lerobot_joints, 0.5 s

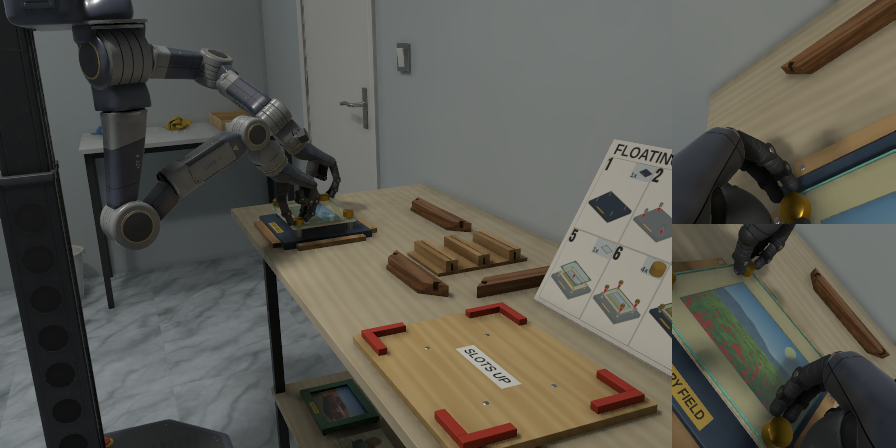R joints 59 1 -74 113 3 -77 -3, 424 -96 63, -1 0 -100, 95 32 -1, 27, tips 6 26 123, 24 66 125, 7 69 125, -10 41 58, -22 40 52. L joints 24 78 -112 86 38 -63 93, 550 86 63, 0 0 -100, -99 -14 0, 23, tips 20 -28 124, 24 -67 125, 5 -66 125, -9 -41 56, -22 -42 51. Torso joints 635. Base. Camera 46 -1469 463, 31 91 -28, 94 -34 -5
{"right_j1.pos": 58.9, "right_j2.pos": 1.4, "right_j3.pos": -74.3, "right_j4.pos": 112.8, "right_j5.pos": 3.2, "right_j6.pos": -76.6, "right_j7.pos": -2.8, "right_grip.pos": 28, "right_thumb_x.pos": 6.3, "right_thumb_y.pos": 25.8, "right_thumb_z.pos": 123.2, "right_index_x.pos": 23.7, "right_index_y.pos": 66.3, "right_index_z.pos": 124.6, "right_middle_x.pos": 7.3, "right_middle_y.pos": 68.9, "right_middle_z.pos": 124.7, "right_ring_x.pos": -9.9, "right_ring_y.pos": 40.7, "right_ring_z.pos": 57.8, "right_little_x.pos": -21.9, "right_little_y.pos": 39.9, "right_little_z.pos": 52.4, "left_j1.pos": 24.3, "left_j2.pos": 78.1, "left_j3.pos": -112.0, "left_j4.pos": 86.4, "left_j5.pos": 37.8, "left_j6.pos": -63.3, "left_j7.pos": 92.6, "left_grip.pos": 24, "left_thumb_x.pos": 20.0, "left_thumb_y.pos": -28.3, "left_thumb_z.pos": 123.6, "left_index_x.pos": 23.7, "left_index_y.pos": -67.4, "left_index_z.pos": 125.2, "left_middle_x.pos": 5.4, "left_middle_y.pos": -65.8, "left_middle_z.pos": 124.6, "left_ring_x.pos": -9.2, "left_ring_y.pos": -41.5, "left_ring_z.pos": 55.9, "left_little_x.pos": -21.7, "left_little_y.pos": -41.6, "left_little_z.pos": 50.6, "t1.pos": 634.5, "forward.pos": 0.0, "left.pos": 0.0, "turn_left.pos": 0.0}

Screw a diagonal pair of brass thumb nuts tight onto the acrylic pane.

{"right_j1.pos": 60.1, "right_j2.pos": 8.5, "right_j3.pos": -72.5, "right_j4.pos": 110.1, "right_j5.pos": 21.8, "right_j6.pos": -77.6, "right_j7.pos": -20.3, "right_grip.pos": 28, "right_thumb_x.pos": 11.2, "right_thumb_y.pos": 25.5, "right_thumb_z.pos": 124.3, "right_index_x.pos": 23.7, "right_index_y.pos": 66.2, "right_index_z.pos": 125.6, "right_middle_x.pos": 7.3, "right_middle_y.pos": 66.9, "right_middle_z.pos": 124.7, "right_ring_x.pos": -9.9, "right_ring_y.pos": 40.2, "right_ring_z.pos": 61.4, "right_little_x.pos": -21.4, "right_little_y.pos": 39.6, "right_little_z.pos": 55.8, "left_j1.pos": 9.0, "left_j2.pos": 72.9, "left_j3.pos": -101.7, "left_j4.pos": 70.2, "left_j5.pos": 44.6, "left_j6.pos": -91.9, "left_j7.pos": 120.5, "left_grip.pos": 19, "left_thumb_x.pos": 21.4, "left_thumb_y.pos": -32.9, "left_thumb_z.pos": 122.8, "left_index_x.pos": 23.7, "left_index_y.pos": -65.4, "left_index_z.pos": 125.2, "left_middle_x.pos": 5.4, "left_middle_y.pos": -65.8, "left_middle_z.pos": 124.5, "left_ring_x.pos": -9.3, "left_ring_y.pos": -41.4, "left_ring_z.pos": 55.8, "left_little_x.pos": -21.4, "left_little_y.pos": -41.6, "left_little_z.pos": 50.6, "t1.pos": 635.3, "forward.pos": 0.1, "left.pos": -0.1, "turn_left.pos": 0.0}
